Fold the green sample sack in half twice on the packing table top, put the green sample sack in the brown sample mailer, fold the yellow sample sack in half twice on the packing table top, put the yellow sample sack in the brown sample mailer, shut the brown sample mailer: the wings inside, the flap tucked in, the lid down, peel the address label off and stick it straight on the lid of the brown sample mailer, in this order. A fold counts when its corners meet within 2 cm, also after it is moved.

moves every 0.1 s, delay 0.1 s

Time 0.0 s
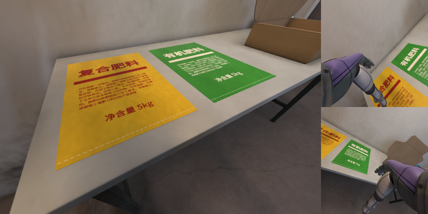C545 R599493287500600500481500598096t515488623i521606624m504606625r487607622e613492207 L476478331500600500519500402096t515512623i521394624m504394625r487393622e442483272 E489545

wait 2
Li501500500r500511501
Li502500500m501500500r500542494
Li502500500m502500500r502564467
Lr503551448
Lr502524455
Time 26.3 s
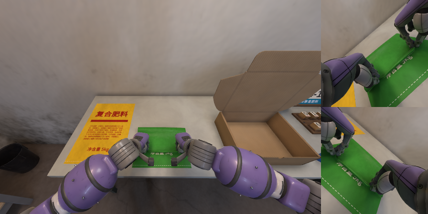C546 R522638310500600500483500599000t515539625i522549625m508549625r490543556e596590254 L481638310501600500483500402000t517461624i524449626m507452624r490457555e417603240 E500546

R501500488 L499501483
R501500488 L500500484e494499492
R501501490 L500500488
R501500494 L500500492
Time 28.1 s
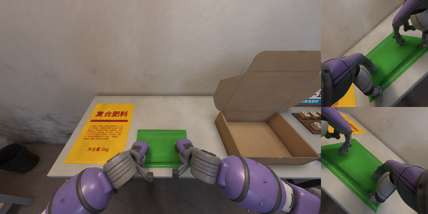C546 R522638302500600500483500598049t515514624i524578625m506579625r490540566e597591250 L481638300500600500482500402049t515486625i524423625m507422625r490460566e414603234 E500546

R500501493 L500502492
R500502487 L501502486
R499503480 L501503480
R499503474e504500487 L500503477
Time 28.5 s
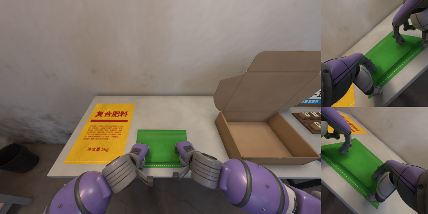C546 R522638299500600500483500598050t515514625i524579625m506579625r490540566e598591248 L481638296500600500482500402049t515486625i524422625m507421625r490460566e414602231 E500546

R500502472e505499487 L499502476
R501499475500498500500 L498499479500502500500
R503496480500495500500 L497495485500505500500
R506490492500490500500 L494490496500510500500
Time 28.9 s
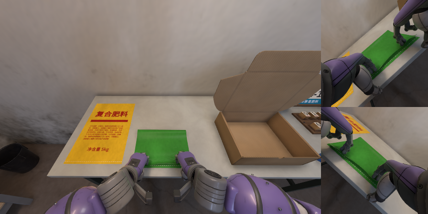C546 R522639288500600500482500598050t515514625i524579625m506579625r490540566e600591242 L480639287500600500481500402049t515486625i524422625m507421625r490460566e411601224 E500546

R509486503500487500500 L491486506500514500500
R513483517500484500500 L486484518500516500500
R516484526499483500500 L482484527500516500500
R518485532499483500500 L479484532499516500500
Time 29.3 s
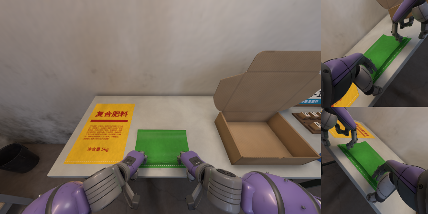C546 R526633289500600500464500593050t515514625i524579625m506579625r490540566e608582244 L477633289500600501464501407049t515486625i524422625m507421625r490460566e402595229 E500546

R517485533500484500500 L479485532499516500500
R514487526500488500500 L483488526500512500500
R510490518500492501500 L488491519500508500500
R505496509500496501500 L495495509500504499500
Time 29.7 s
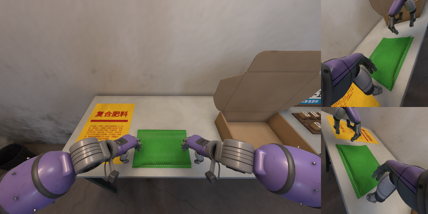C546 R533627301501600500444500583050t515514625i524579625m506579625r490540566e614569249 L468627301500600500444500417049t515486625i524422625m507421625r490460566e392583240 E500546

hold
R500500500 L500500500
hold
hold
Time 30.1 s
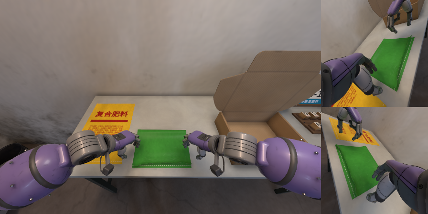C546 R534626304500600500441500581050t515514625i524579625m506579625r490540566e615567250 L467626304501600500441501419049t515486625i524422625m507421625r490460566e390581242 E500546

hold
R495501499500498500500 L500501503500503501500
R490501499500494500500 L499501507500507501500
R483501499500490500500 L498501512500512500500
R477501499500487500500 L497501516500515500500
